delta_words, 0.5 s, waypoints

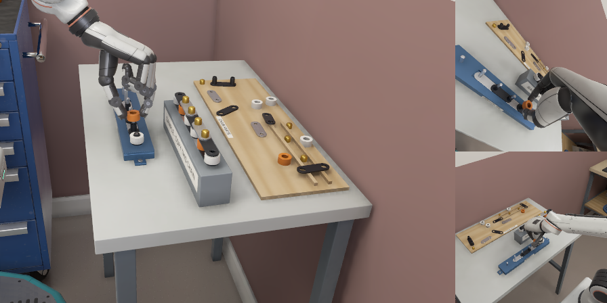R -169 469 943, 10 97 -23, 96 -4 28, 11, tips 21 45 176, 22 89 178, 10 64 89, -14 61 79, -31 59 72. Base. Camera 1392, 4 51 86, 100 -8 0

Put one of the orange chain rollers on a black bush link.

R down 11 tipaway 0 close 11t500510497i501490497m500499500r500500500l501500500 B500500500
